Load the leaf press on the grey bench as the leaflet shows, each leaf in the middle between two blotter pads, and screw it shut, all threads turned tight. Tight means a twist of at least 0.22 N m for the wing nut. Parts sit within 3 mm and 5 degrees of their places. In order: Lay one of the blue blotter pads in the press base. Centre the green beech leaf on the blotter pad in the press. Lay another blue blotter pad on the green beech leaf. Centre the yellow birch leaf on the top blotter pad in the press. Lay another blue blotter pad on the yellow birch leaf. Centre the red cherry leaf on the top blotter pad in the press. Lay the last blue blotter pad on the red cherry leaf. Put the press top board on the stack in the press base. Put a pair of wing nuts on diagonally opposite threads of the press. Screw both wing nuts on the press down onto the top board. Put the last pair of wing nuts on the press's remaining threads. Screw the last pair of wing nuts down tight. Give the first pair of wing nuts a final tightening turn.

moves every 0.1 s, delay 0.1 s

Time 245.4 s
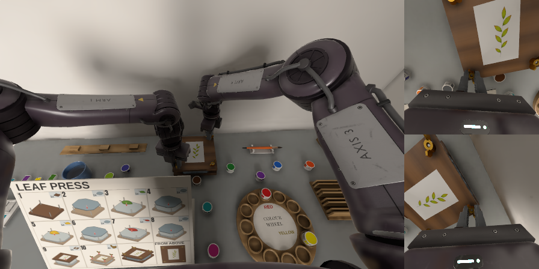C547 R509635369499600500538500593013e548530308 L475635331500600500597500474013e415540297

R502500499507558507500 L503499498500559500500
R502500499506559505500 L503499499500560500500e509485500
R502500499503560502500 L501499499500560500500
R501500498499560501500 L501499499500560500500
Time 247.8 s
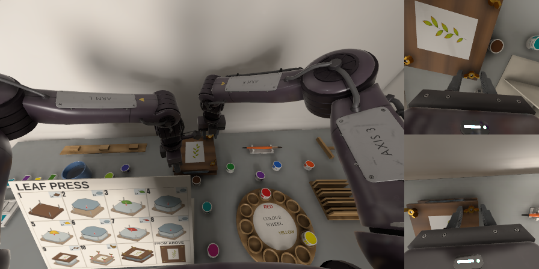C547 R509635369497599514598500521042e559534310 L475635331500600499532499405042e415538298

R500499499493442495460 L500499499501441500460
R500499498494447492460 L500499499500445500460e500506501
R499498498496467494500 L499500499500466500464
R500498499499488498460 L500499499500488500500
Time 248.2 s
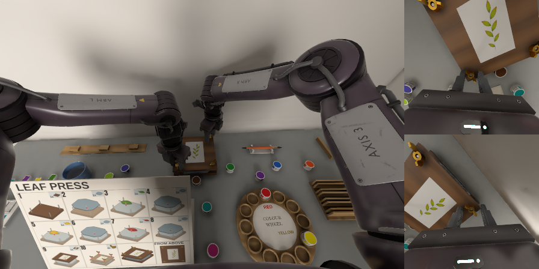C547 R509635369497600502547500588041e550531309 L475635331500600499593500464022e415539298

hold
hold
R502500499500501500500
hold
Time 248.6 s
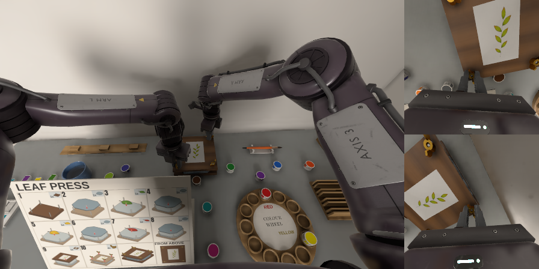C547 R509635369499600500537500593013e548530308 L475635331500600499597500474013e415540298

hold
R501501498503525504500e523516506 L501499499500525500500
R501500498506550508500e544527509 L501499499500550500500
R502500499507558508500 L501499499500559500500
R502500499506559505500 L501499499500559500500
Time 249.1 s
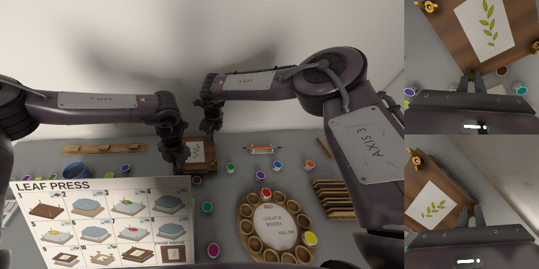C547 R509635369495600507568499573013e558535310 L475635331500600499581500441013e416537298

R501500499503560502500 L500499499500559500500e509487500
R501500498499560500500 L500499499500559500500
R501500498495559501500e476516503 L500499499500559500500
R501500498492558503500e473510501 L500499499500559500500
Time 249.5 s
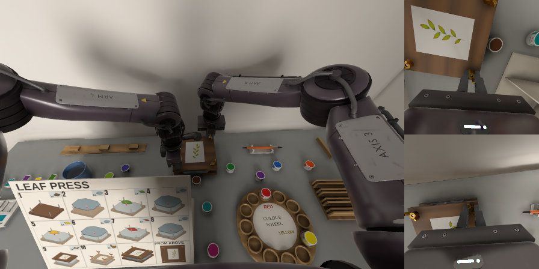C547 R509635369500599515600500504013e560542311 L475635331500600500515500401013e418532297

R500500498492558505500e477508500 L500499499500559500500e510484498
R500500498494558506500e486508500 L500499499500559500500
R500500498497559504500e493506500 L501499499500559500500e506494500
R500500499500559501529e495505500 L501499500500559500529e502500501
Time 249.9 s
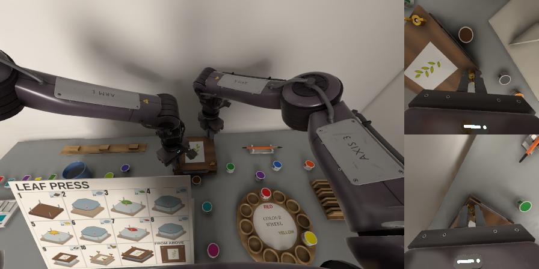C547 R509635369501600501557500418013e553545312 L475635331500600500425500434013e422525296

R500500499500559500500e496503500 L501499500500559500500e501503502
R500500499500551501500e496501500 L501499500500551500500
R499500499500509500500 L501499500500509500500e499506502
R500500499500464500500 L501499500500465500500
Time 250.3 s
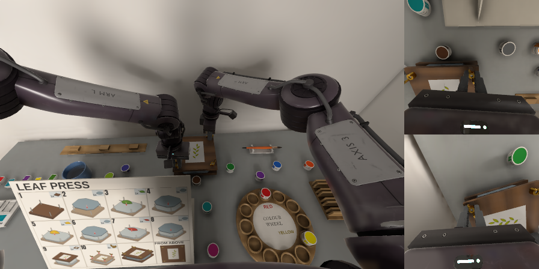C547 R509635369500600499476500403013e553546312 L475636331500600500401500513013e423525296

R500499499500445501500 L499500498500445500500
R500498499501441500500 L499499498500441500500e493515503
R501499498503441497500 L500499498500441500500
R501499498505442495500e497490498 L501499499500441500500
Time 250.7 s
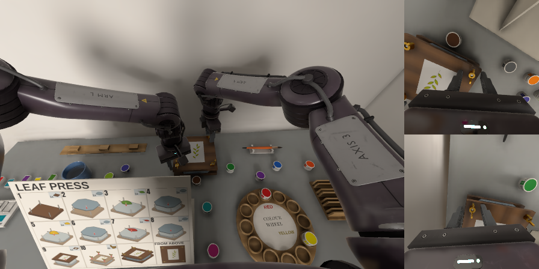C547 R509635369501600500544500410042e551541311 L475635331500600500415500447042e419531297

R501499499507442495500e507494499 L500500499500441500500e498511502
R501499499508442496500 L500500499500441501500
R501499499506442499500e519494499 L501499499500441501500e498511502
R501500499503442500500 L501499499500441500500
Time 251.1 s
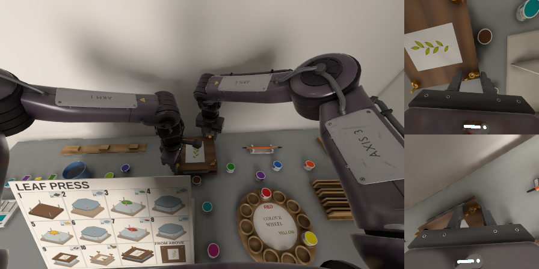C547 R509635369503599510594500467042e555535310 L475635331500600500477500403042e417536297

R500500499499442499500 L500500499500441500500e498508501
R500499498495441497460 L500500499500441500460e503499501
R500499498493442494460 L500499499500441500460e502500501
R500499498493446493460 L500499498500445500460
